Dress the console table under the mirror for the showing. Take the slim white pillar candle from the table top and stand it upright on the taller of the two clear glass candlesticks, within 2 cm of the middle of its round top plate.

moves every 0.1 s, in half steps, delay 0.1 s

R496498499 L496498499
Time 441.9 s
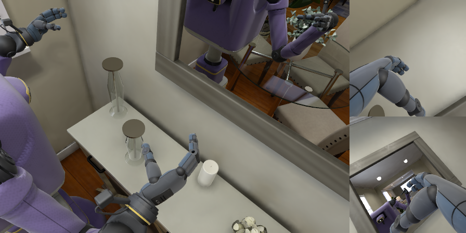C551 R502607311503499600594466497083t517489604i526592607m507592607e450684282 L404623451598482510510500400082t517511604i526408607m507408607e317690419

R496502499 L496502499
R497512500e494514485 L497514500e502516501
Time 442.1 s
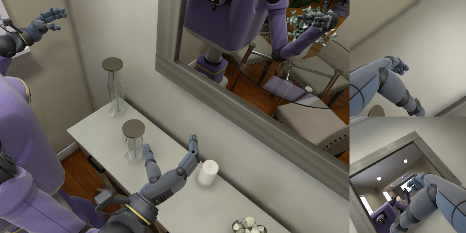C551 R502607311503499600594466497083t517489604i526592607m507592607e449684282 L404624451598482510510500400082t517511604i526408607m507408607e317690419

R497526500e492530474 L497528500e503532502
R498540499e492540478 L498540499e502542501
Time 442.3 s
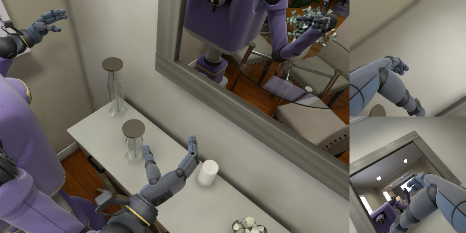C551 R502610311503499600594467497083t517489604i526592607m507592607e448687279 L404627451598482510510500400082t517511604i526408607m507408607e317694419

R498548499e485546486 L498548499e496546495
R497548500e487546487 L497548500e496546495
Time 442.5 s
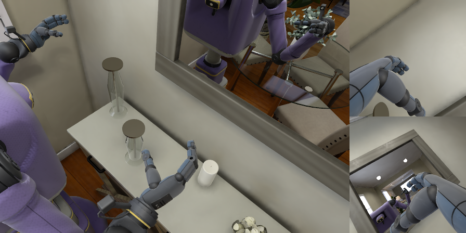C551 R503618311503499600594467497083t517489604i526592607m507592607e447692277 L405634451598482510510500400082t517511604i526408607m507408607e316699418

R496542499e493542489 L496542499e500544497
R496538499e496540492 L496540499e502542501
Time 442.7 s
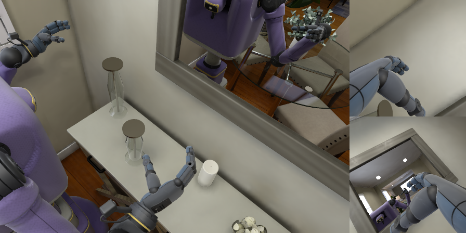C551 R502622311503499600594466497083t517489604i526592607m507592607e446697276 L404639451598482510510500400082t517511604i526408607m507408607e316704418

R496538499e496540492 L497540500e502542501
R497536500e497538490 L497538500e503540502
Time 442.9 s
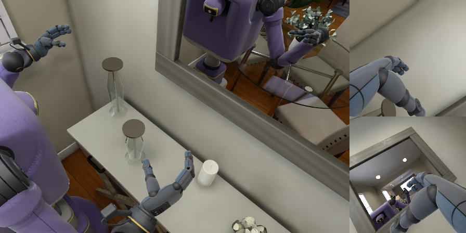C551 R502627311503499600594466497083t517489604i526592607m507592607e445702275 L404644451598482510510500400082t517511604i526408607m507408607e316709418

R497536500e499538492 L496536499e505540504
R496536499e497540490 L496536499e503542502
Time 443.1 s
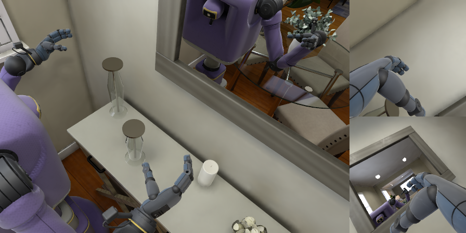C551 R502630312503499600594466497083t517489604i526592607m507592607e445706274 L404647451598482510510500400082t517511604i526408607m507408607e317713418

R497536498e499538489 L497536500e505542504
R497528498e504534485 L497528498e510538510
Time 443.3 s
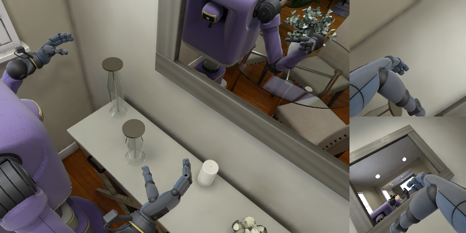C551 R502635311503499600594466497083t517489604i526592607m507592607e445710273 L404652451598482510510500401082t517511604i526408607m507408607e317718418

R497514498e504520485 L497514498e510526513
Re500506490
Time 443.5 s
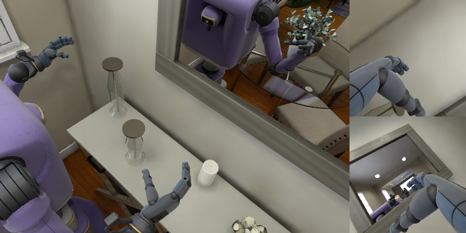C551 R502637311503499600594466497083t517489604i526592607m507592607e445713271 L404654451598482510510500400082t517511604i526408607m507408607e318721420

hold
hold
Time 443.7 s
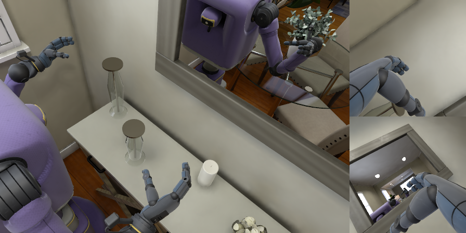C551 R502636311503499600594466497083t517489604i526592607m507592607e445713271 L404653451598482510510500400082t517511604i526408607m507408607e318721420

hold
hold
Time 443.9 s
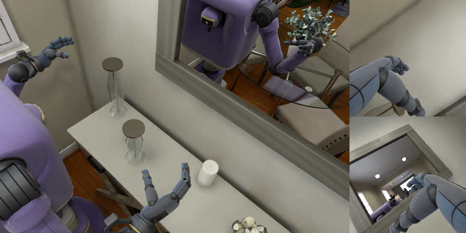C551 R502636311503499600594466497083t517489604i526592607m507592607e445713271 L404653451598482510510500400082t517511604i526408607m507408607e318721420

R512514504499504504500
R527530508499508512500
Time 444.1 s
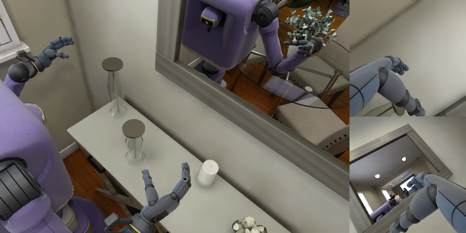C551 R505639312505500600595469495083t517489604i526592607m507592607e445713271 L404653451598482510510500400082t517511604i526408607m507408607e318721420

R542550515496514518500
R554564519496518522500
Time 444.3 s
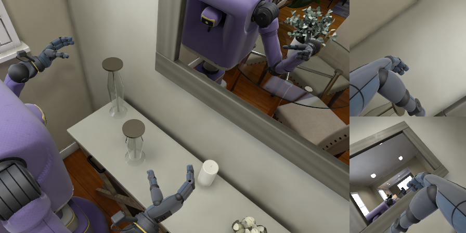C551 R509643313509501600596474492083t517489604i526592607m507592607e443714272 L404653451598482510510500400082t517511604i526408607m507408607e318721420

R559574525494520523500
R556578529490522525500
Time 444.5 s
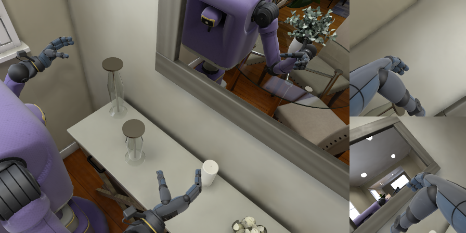C551 R517654317518506598597485483083t517489604i526592607m507592607e441716273 L404653451598482510510500400082t517511604i526408607m507408607e318721420

R552582531489522527500
R548582533489522527500
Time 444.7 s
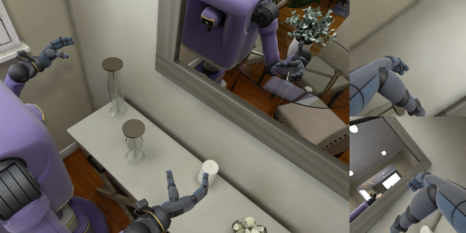C551 R522661319523510597597492478083t517489604i526592607m507592607e440717275 L404653451598482510510500400082t517511604i526408607m507408607e318721420

R546582536486524527500
R540578536485524526500
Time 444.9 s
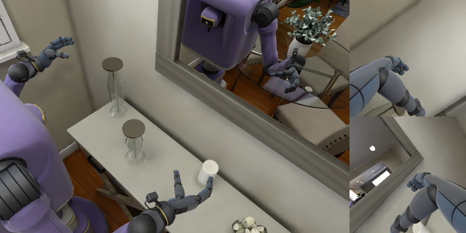C551 R528671323530518594595500469083t517489604i526592607m507592607e440718278 L404653451598482510510500400082t517511604i526408607m507408607e318721420

R536578538483522525500
R532576540482522524500
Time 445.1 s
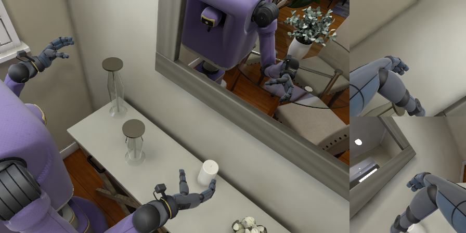C551 R532680328536527590592507461083t517489604i526592607m507592607e441719283 L404653451598482510510500400082t517511604i526408607m507408607e318721420

R528576542482524524500
R525574542480524522500
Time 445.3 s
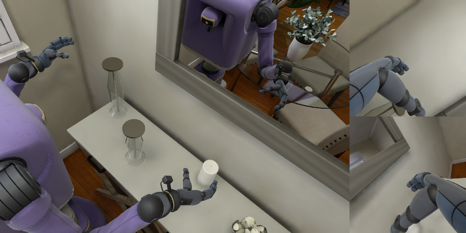C551 R536689332541536584587513452083t517489604i526592607m507592607e442720288 L404653451598482510510500400082t517511604i526408607m507408607e318721420

R522570543478522521500
R521570544477522520500
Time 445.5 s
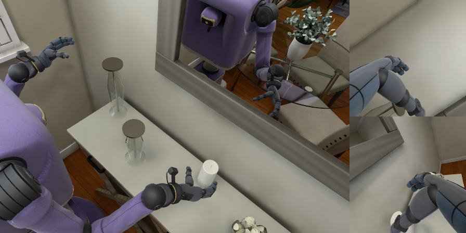C551 R539698337544546577582515444083t517489604i526592607m507592607e443721295 L404653451598482510510500400082t517511604i526408607m507408607e318721420

R520568549475522519500
R519566550474522518500
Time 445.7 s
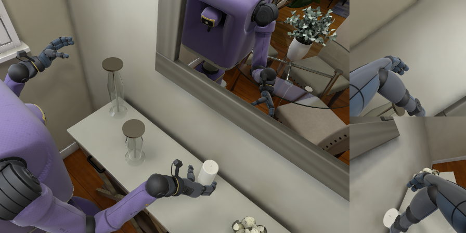C551 R541706342546556569575516436083t517489604i526592607m507592607e445720301 L404653451598482510510500400082t517511604i526408607m507408607e318721420

R518562552473522515500
R515558555473522512500
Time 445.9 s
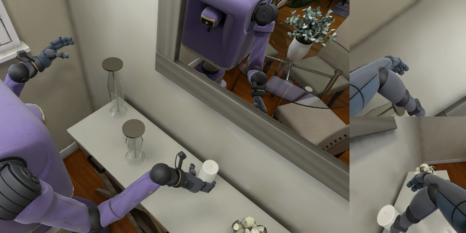C551 R544715349549567556567512427083t517489604i526592607m507592607e446719309 L404653451598482510510500400082t517511604i526408607m507408607e318721420

R515548552474518508500
R513538548478514503500e525480540
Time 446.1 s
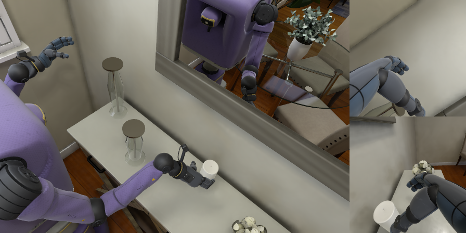C551 R546720354550572548563508423083t517489604i526592607m507592607e448717316 L404653451598482510510500400082t517511604i526408607m507408607e318721420

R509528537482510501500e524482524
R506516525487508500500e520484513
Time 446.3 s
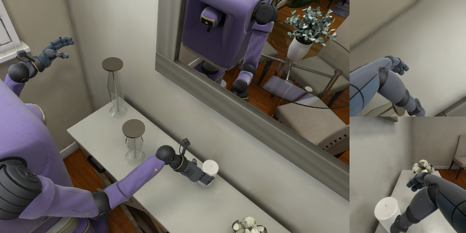C551 R547724359552576539559501419083t517489604i526592607m507592607e450715318 L404654451598482510510500400082t517511604i526408607m507408607e318721420

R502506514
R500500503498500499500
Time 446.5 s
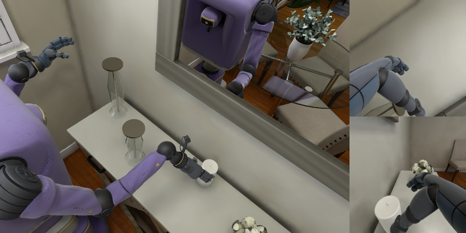C551 R547725360552577538558500419083t517489604i526592607m507592607e452714319 L404653451598482510510500400082t517511604i526408607m507408607e318721420

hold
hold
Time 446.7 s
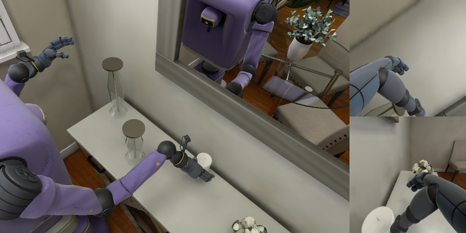C551 R547725360552577537559500419083t517489604i526592607m507592607e452714319 L404653451598482510510500400082t517511604i526408607m507408607e318721420

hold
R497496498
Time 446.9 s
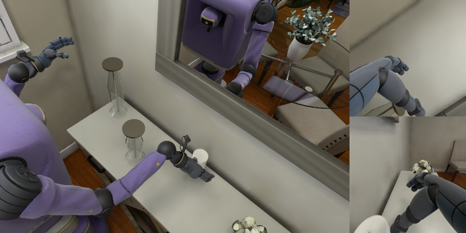C551 R547725360552577538559500419083t517489604i526592607m507592607e452714319 L404653451598482510510500400082t517511604i526408607m507408607e318721420

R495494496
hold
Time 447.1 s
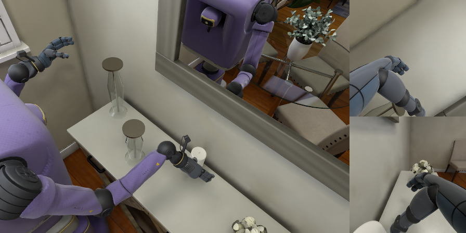C551 R547725360552577538559500419083t517489604i526592607m507592607e452714319 L404653451598482510510500400082t517511604i526408607m507408607e318721420

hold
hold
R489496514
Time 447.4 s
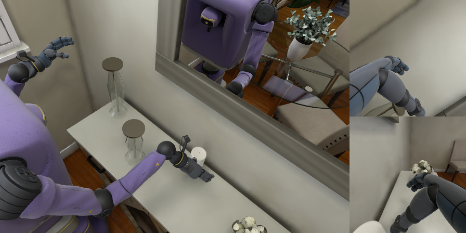C551 R547724360552577538559500419083t517489604i526592607m507592607e452714319 L404653451598482510510500400082t517511604i526408607m507408607e318721420

R479498534
R471502553e501494518
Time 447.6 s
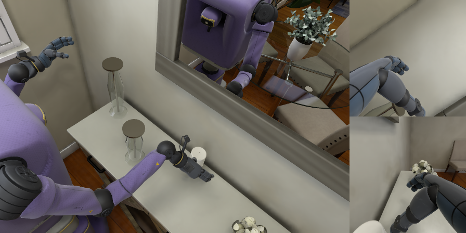C551 R545724363552577538559500419083t517489604i526592607m507592607e451715321 L404653451598482510510500400082t517511604i526408607m507408607e318721420

R469508562e514488511
R480520561e518482516
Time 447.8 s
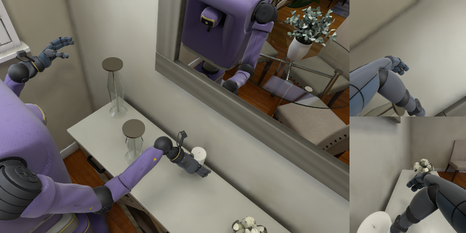C551 R543725368552577538559500419083t517489604i526592607m507592607e452713322 L404653451598482510510500400082t517511604i526408607m507408607e318721420

R494532559e514480531
R509540550502500501500e519474530
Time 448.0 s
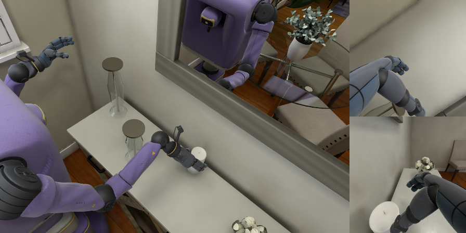C551 R541729377552577537558500419083t517489604i526592607m507592607e453711325 L404653451598482510510500400082t517511604i526408607m507408607e318721420

R517542536e523472528
R523536523e519474528
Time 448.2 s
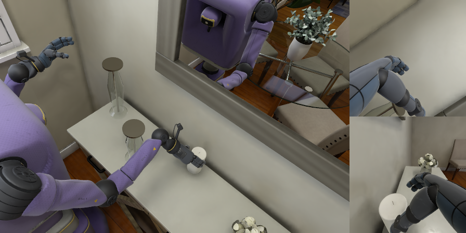C551 R543733381552577538558500419083t517489604i526592607m507592607e456708328 L404653451598482510510500400082t517511604i526408607m507408607e318721420

R518530516500500500500e515476527
R514522511e510480523
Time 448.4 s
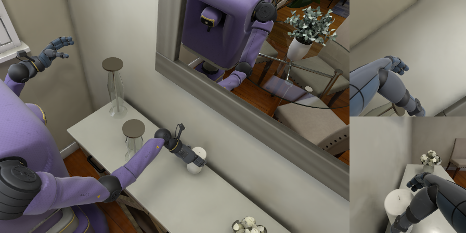C551 R545738383552577538558500419083t517489604i526592607m507592607e457706331 L404654451598482510510500400082t517511604i526408607m507408607e318721420

R509514507
R503506502
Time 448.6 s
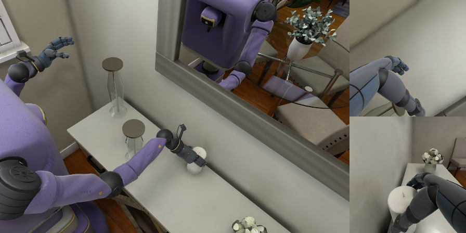C551 R547740385552577537558500419083t517489604i526592607m507592607e458704333 L404654451598482510510500400082t517511604i526408607m507408607e318721420

hold
hold
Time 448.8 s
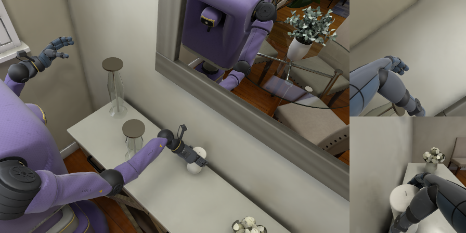C551 R547741385552577538558500419083t517489604i526592607m507592607e458704333 L404653451598482510510500400082t517511604i526408607m507408607e318721420

Rt500504501i500495500m500495500
hold
Ri500495500m500495500
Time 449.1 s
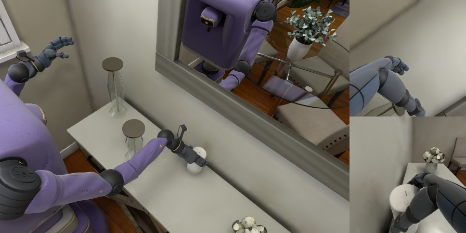C551 R547741385552577538558500419081t517492605i526588607m507588607e458704333 L404653451598482510510500400082t517511604i526408607m507408607e318721420

Rt500507501i500495500m500495500
Ri500495500m500495500
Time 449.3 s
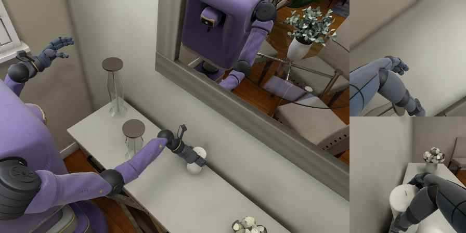C551 R547741385552577538558500419078t517493605i526587607m507587607e458704333 L404653451598482510510500400082t517511604i526408607m507408607e318721420

Rt500506500i500495500m500495500
Rt499500500i500495500m500499500
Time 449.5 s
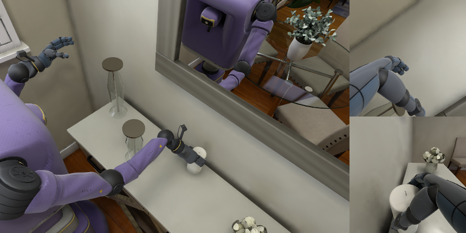C551 R547741385552577537558500419069t517498606i526583606m507583606e458704333 L404653451598482510510500400082t517511604i526408607m507408607e318721420

Rt500498500i500495500m500501500
Rt500505500i500496500m500498500
Rt501518501i500489500m500494500
Rt501529499i500481499m500490500
Rt501529498i500479498m500489500
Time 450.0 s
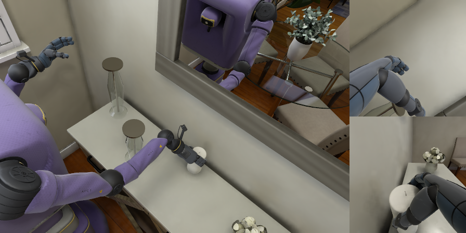C551 R547741385552577537558500419065t517501606i526582606m507582606e458704333 L404653451598482510510500400082t517511604i526408607m507408607e318721420

R498496499i500478498m500487500
Rt501528498
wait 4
R500496500
hold
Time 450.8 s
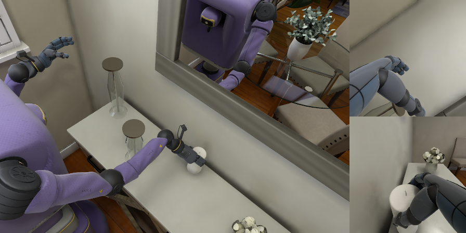C551 R547741385552577537558500419065t517502606i526582606m507582606e458704333 L404653451598482510510500400082t517511604i526408607m507408607e318721420

hold
hold
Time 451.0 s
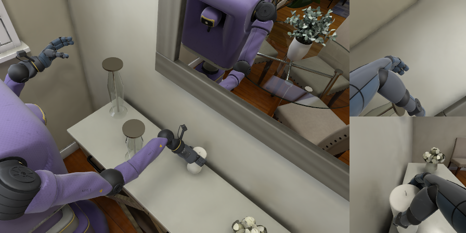C551 R548741385552577537558500419065t517502606i526582606m507582606e458704333 L404653451598482510510500400082t517511604i526408607m507408607e318721420

R498486499
R498476499
R498460499
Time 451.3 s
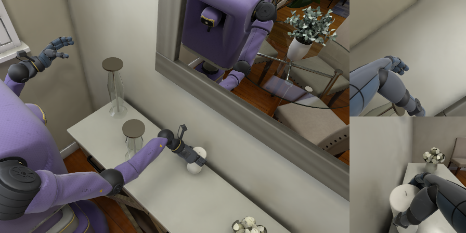C551 R548740385552577537558500419065t517502606i526582606m507582606e458704333 L404654451598482510510500400082t517511604i526408607m507408607e318721420

R497450498
R497440498
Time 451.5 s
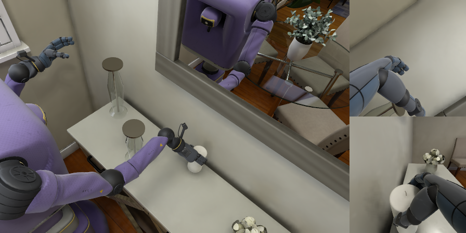C551 R548736385552577538558500419065t517502606i526582606m507582606e458704332 L404653451598482510510500400082t517511604i526408607m507408607e318721420

R498436499
R498444499
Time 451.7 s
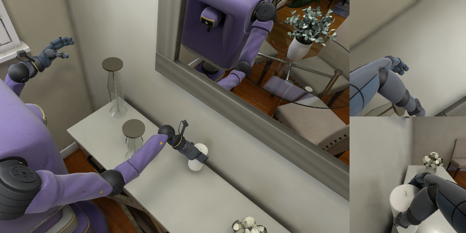C551 R548730385552577537558500419065t517502606i526582606m507582606e459704332 L404653451598482510510500400082t517511604i526408607m507408607e318721420

R497458498
R497476498
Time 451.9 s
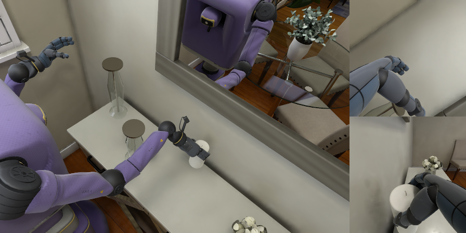C551 R548725385552577537558500419065t517502606i526582606m507582606e460703332 L404653451598482510510500400082t517511604i526408607m507408607e318721420

R497488500
hold
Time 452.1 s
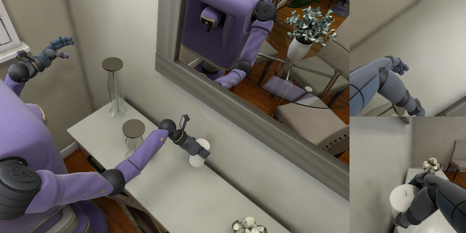C551 R548723385552577537558500419065t517502606i526582606m507582606e460703333 L404653451598482510510500400082t517511604i526408607m507408607e318721420

R496494499
hold
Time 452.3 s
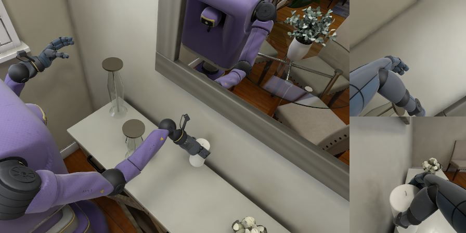C551 R548723385552577537558500419065t517502606i526582606m507582606e460703333 L404654451598482510510500400082t517511604i526408607m507408607e318721420

R497490498
R494474501
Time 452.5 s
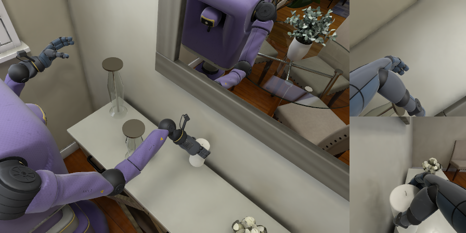C551 R548723385552577537558500419065t517502606i526582606m507582606e460703333 L404653451598482510510500400082t517511604i526408607m507408607e318721420

R489452504
R475432513500496500500
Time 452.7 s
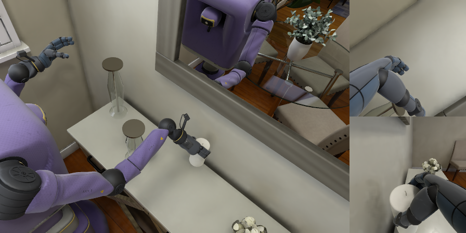C551 R547720385552577537558500419065t517502606i526582606m507582606e460702333 L404653451598482510510500400082t517511604i526408607m507408607e318721420

R461418520500492500500e504492508
R449412529500488500500e505490509
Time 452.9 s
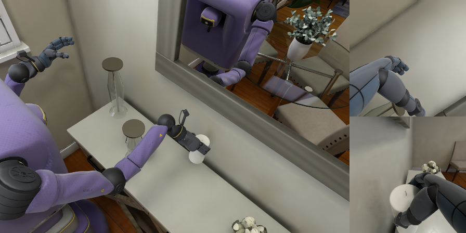C551 R543710388551577539561500420065t517502606i526582606m507582606e460702334 L404654451598482510510500400082t517511604i526408607m507408607e318721420

R443412534500484500500e512484504
R438416538500482500500e511482509
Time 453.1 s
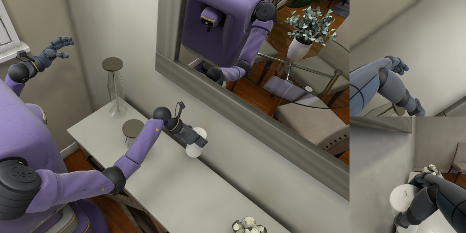C551 R538703391549577541564501423065t517502606i526582606m507582606e461701334 L404653451598482510510500400082t517511604i526408607m507408607e318721420

R435420538498480499500e504484518
R431424543498476499500e498484526
